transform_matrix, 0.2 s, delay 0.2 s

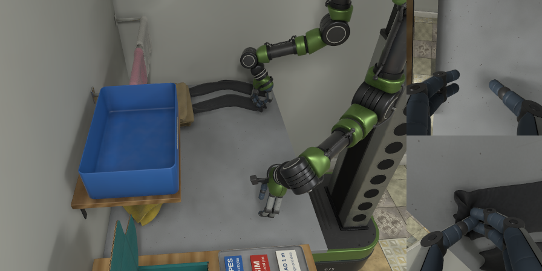R 312 -244 16, 0 -1 -100, 88 -48 1, 0, tips 0 -2 141, 12 3 143, -12 3 144. L 413 372 111, 26 0 -97, 0 -100 0, 45, tips 0 32 146, 12 -30 147, -12 -30 147. Base. Camera 600 996 1001, -1 -73 -68, -100 4 -3
right matrix: 0.480 0.878 0.004 0.312 0.877 -0.480 -0.007 -0.244 -0.005 0.007 -1.000 0.016; gripper: 0.000; thumb: 0.000 -0.002 0.141; index: 0.012 0.003 0.143; middle: -0.012 0.003 0.144
left matrix: 0.965 -0.001 0.261 0.413 0.000 -1.000 -0.004 0.372 0.261 0.004 -0.965 0.111; gripper: 0.045; thumb: 0.000 0.032 0.146; index: 0.012 -0.030 0.147; middle: -0.012 -0.030 0.147
base: 0.000 0.000 0.000

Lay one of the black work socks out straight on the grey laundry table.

right matrix: 0.480 0.877 0.034 0.316 0.877 -0.479 -0.020 -0.245 -0.001 0.039 -0.999 0.027; thumb: 0.000 0.012 0.133; index: 0.012 -0.009 0.138; middle: -0.012 -0.009 0.138
left thumb: 0.000 0.031 0.146; middle: -0.012 -0.031 0.147
